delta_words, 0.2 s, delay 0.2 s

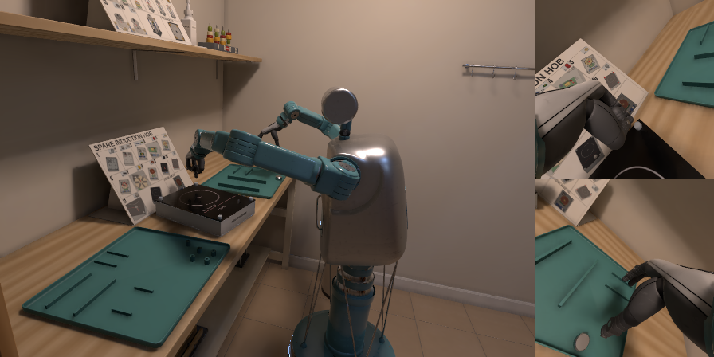R 22 365 1546, 0 100 0, -93 0 36, 90, tips 15 -8 124, 24 97 125, 6 98 125. L -269 421 1231, 1 98 17, 70 12 -71, 0, tips 21 -44 80, 17 -47 124, 6 -44 75. Base. Camera 529, 2 32 95, 100 -6 0

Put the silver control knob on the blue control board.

R right 23 down 39 ccw 29 close 37t500522500i500482500m500482500 L right 0t500500500i500499500m500500501 B500500500
